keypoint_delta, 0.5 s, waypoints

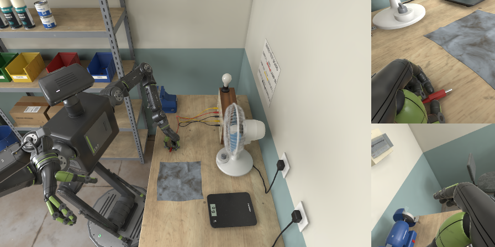R -292 602 313, 87 45 -19, -19 -5 -98, 96, tips 15 -12 123, 21 106 124, 4 106 125, -13 107 122, -28 104 102. L -106 1131 897, -13 88 -46, -95 1 30, 5, tips 19 -32 106, 18 -61 107, 6 -44 74, -10 -40 66, -22 -39 60. Base. Camera 1977, -1 71 71, 100 2 0

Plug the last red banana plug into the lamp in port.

R501500500500500500500500500t500500500 L500505500495499502503499500t499503500i501506500m500500499r500500500l500500500 B500500500
